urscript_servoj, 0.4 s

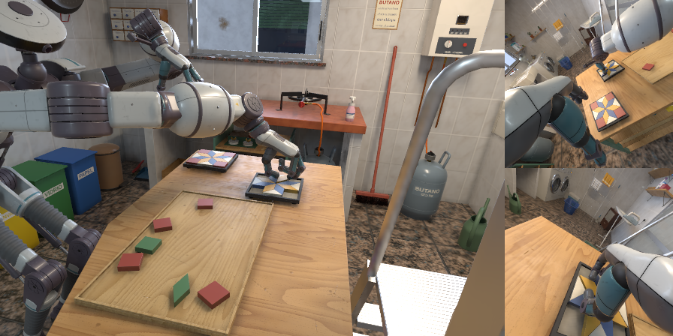R joints 135 12 -102 72 63 -66 72, 962 86 25, 5 0 -100, 100 -6 5, 11, tips 25 35 134, 27 78 135, 9 55 79. L joints 142 66 -68 136 86 -98 68, 550 220 244, 0 0 -100, -100 0 0, 119, tips 22 14 152, 30 -130 154, 6 -130 154. Torso joints 281. Camera 1055 -839 445, -19 90 -38, 97 22 4
servoj([2.3479, 0.2147, -1.7882, 1.2506, 1.1032, -1.1535, 1.2579]) # right
rq_move(230) # right
set_thumb([0.025, 0.035, 0.134]) # right
set_index([0.027, 0.078, 0.135]) # right
set_middle([0.009, 0.055, 0.079]) # right
servoj([2.4816, 1.1499, -1.1935, 2.3730, 1.4987, -1.7051, 1.1902]) # left
rq_move(0) # left
set_thumb([0.022, 0.014, 0.152]) # left
set_index([0.030, -0.130, 0.154]) # left
set_middle([0.006, -0.130, 0.154]) # left
set_torso([0.281])

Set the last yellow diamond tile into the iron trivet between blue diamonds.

servoj([2.3474, 0.2144, -1.7891, 1.2511, 1.1017, -1.1530, 1.2594]) # right
rq_move(228) # right
set_thumb([0.025, 0.034, 0.134]) # right
set_index([0.027, 0.079, 0.135]) # right
